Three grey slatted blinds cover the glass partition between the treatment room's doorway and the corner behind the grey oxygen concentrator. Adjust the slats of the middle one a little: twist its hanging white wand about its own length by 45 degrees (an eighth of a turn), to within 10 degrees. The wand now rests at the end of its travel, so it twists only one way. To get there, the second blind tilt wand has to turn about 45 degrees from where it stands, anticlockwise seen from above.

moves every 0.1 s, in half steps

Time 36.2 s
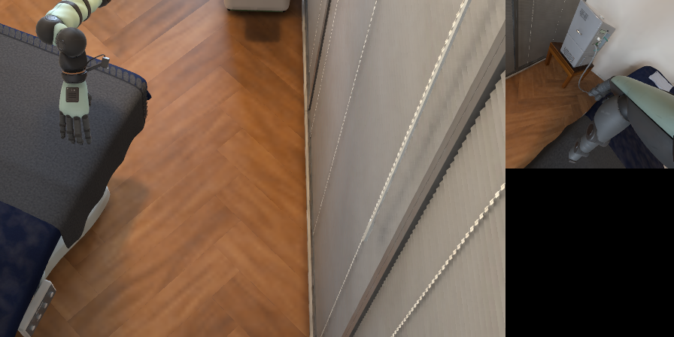C562 R401954521500600500501500400096t515488623i526605624m505606625r484606622l460602603e403929615

hold
B502502500
B507506500
B514513500
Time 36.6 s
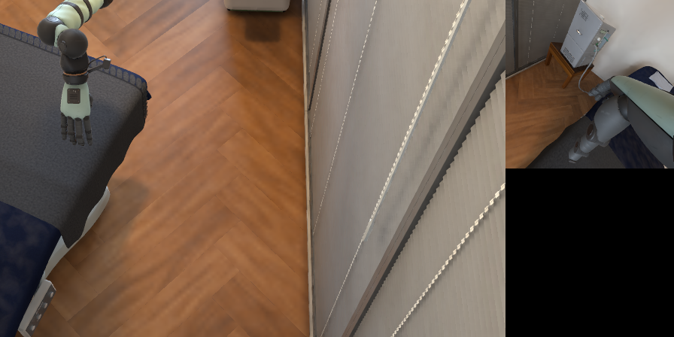C562 R402954519500600500501500400096t515488623i526605624m505606625r484606622l460602603e404929613

B521519501
B528525501
B534530500
B538535500
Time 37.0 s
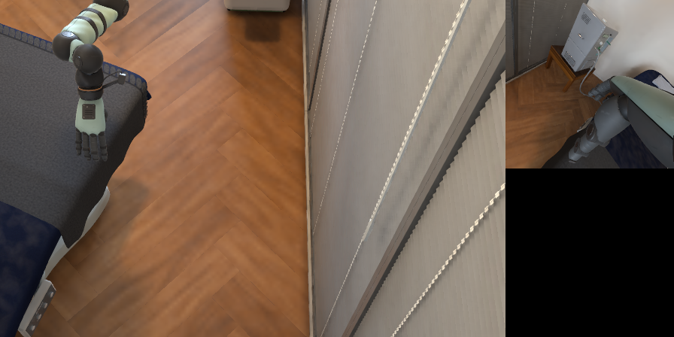C562 R415954506500600500501500400096t515488623i526605624m505606625r484606622l460602603e414929602

B542538501
B546541501
B549544501
B550545501
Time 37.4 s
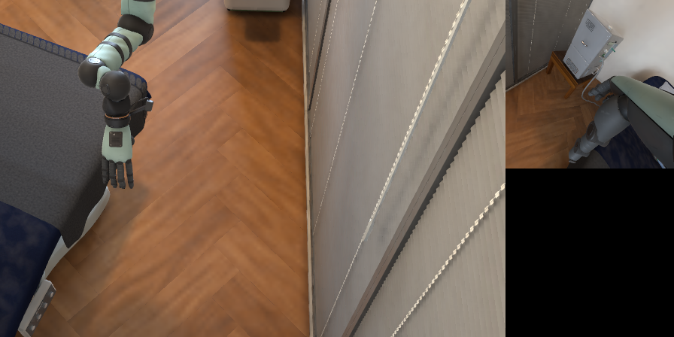C562 R434954485500600500502500400096t515488623i526605624m505606625r484606622l460602603e433929582

B550545501
B549545501
B548543501
B545541501
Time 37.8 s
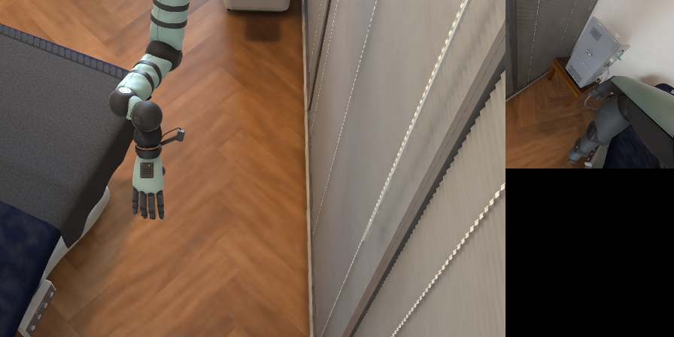C562 R455954464500600500502500400096t515488623i526605624m505606625r484606622l460602603e453929560

B542538501
B538534501
B532529500
B526524500
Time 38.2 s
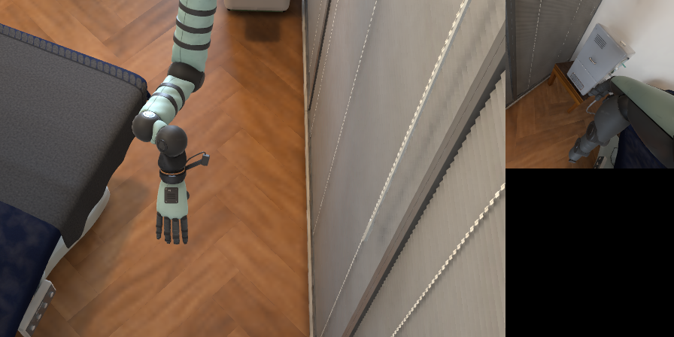C562 R468954449500600500502500400096t515488623i526605624m505606625r484606622l460602603e469929543

B521519500
B514513500
B507506500
hold
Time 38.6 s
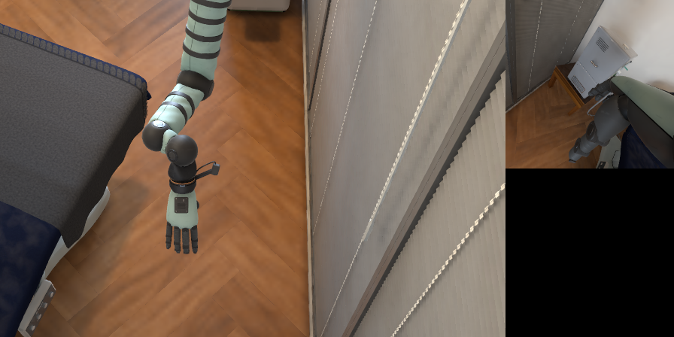C562 R475954443500600500502500400096t515488623i526605624m505606625r484606622l460602603e475929537

hold
hold
hold
R504496498498500499500
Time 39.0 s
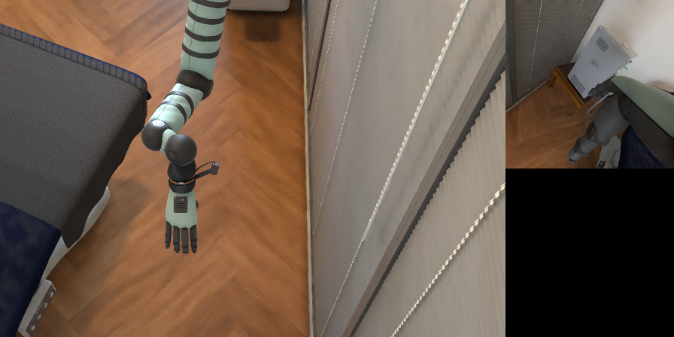C562 R474954443500600500502500400096t515488623i526605624m505606625r484606622l460602603e475929537

R520480490495504494500t500503501i500497501m500496500r500496500l501497501
R539462480491510485500t500507501i499493501m500493500r501493500l501495503
R554448473487512477500t500510501i499490501m500490500r501491500l501493503
R562440472484514472500t500511500i499490500m500490500r501490500l501495503
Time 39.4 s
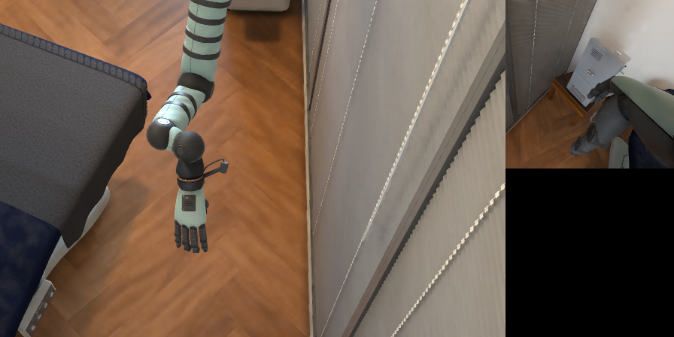C562 R484945438513599491494492401085t515497624i525596626m505597625r485597622l462596606e476928534

R565436472483514469500t500510500i499491500m500489500r501490500l501495502
R565434472485512471500t500510500i499491500m500489500r501489500l501494502
R564434474485512471500i499490500m500489500r501490500l502492502
R566436478486512469500t500506500i500496500m500495500r500495500l502491501
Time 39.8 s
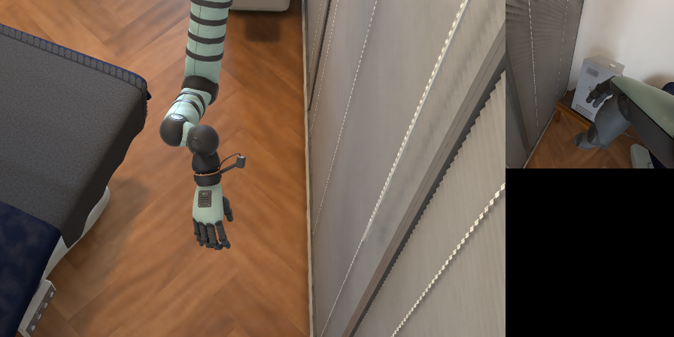C562 R500930431533592478481483403061t515508624i524584626m505583625r486584622l464587609e479927531

R563436481486510466500t500504500i500497500m500496500r500495500l502493501
R562432480486510466500t500504500i500497500l501496500
R562434482487510467500t500503500i500498500r500498500
R561434484487508467500t500512499i500493499m500496499
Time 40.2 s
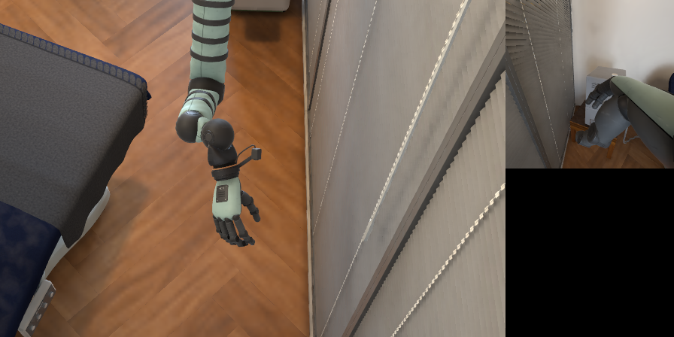C562 R514915426552578466469480407053t515513624i524581626m505581625r486581622l465581609e483927530

R557434486487508467500t500501500i500499500m500499500
R555434487489508466500
R556434490490506464500
R555434492491506465500
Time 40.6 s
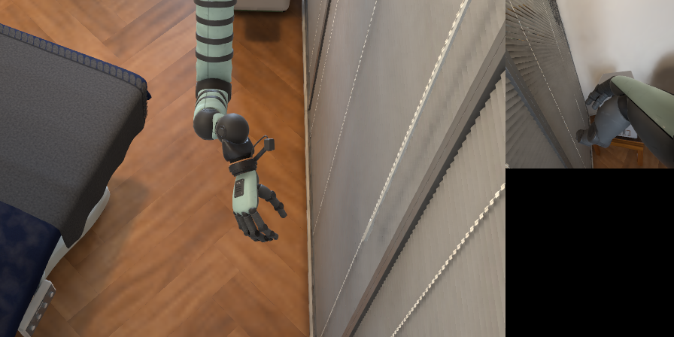C562 R527899423568559457459482410051t515514624i523580626m505580625r486581622l465581609e488926529

R555436492491506465500
R553436493491504465500
R549436495491504465500
R548436494493504464500
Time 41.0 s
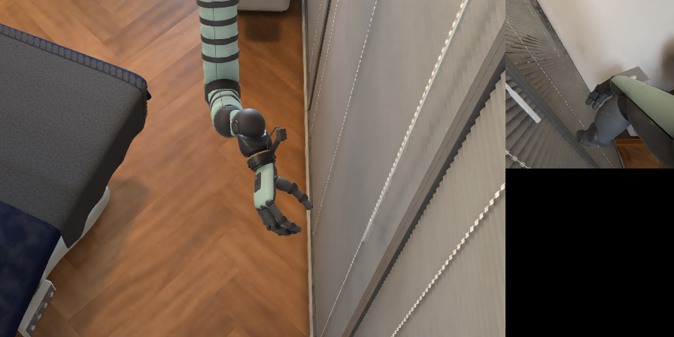C562 R540884422580536452452489413052t515513624i523580626m505580625r486581622l465581609e494926528

R548440497493504464500
R544440499494502465500
R537450501495502471500
R528460499496502476500
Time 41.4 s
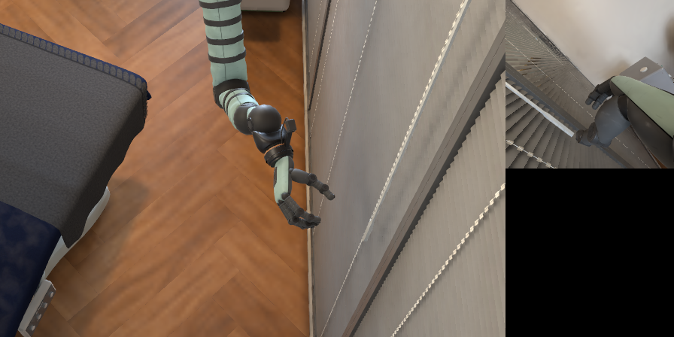C562 R549871421585514449449497414052t515513624i523580626m505580625r486581622l465581609e500925527

R520474500498500483500
R511484499499500489500
R506492499
R504496501500500497500
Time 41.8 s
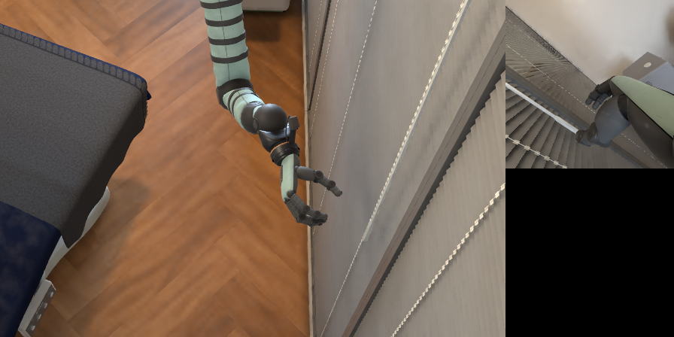C562 R551867421586508449449500414052t515513624i523580626m505580625r486581622l465581609e502924527

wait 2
R500500500
hold
R505500496t500501500i500498500m500498500r500498500l501497500
R533502480t500505500i499494500m500495500r500495500l501494500
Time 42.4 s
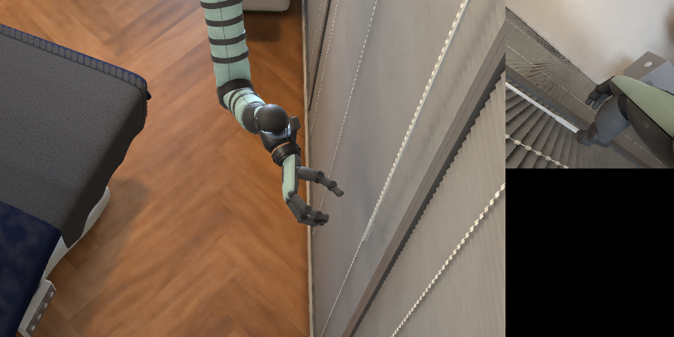C562 R553867420586507449449500414050t515514624i523579626m505579625r486580622l465579609e503924527

R562502460t500508500i499491500m500492500r501492500l502491500
R577502451t500511500m500490500r501490500l501494500
R571504454t500509500i499494500m500495500r500495500l501495500
R553504468t500503500i500495500m500495500r500495500l501495500
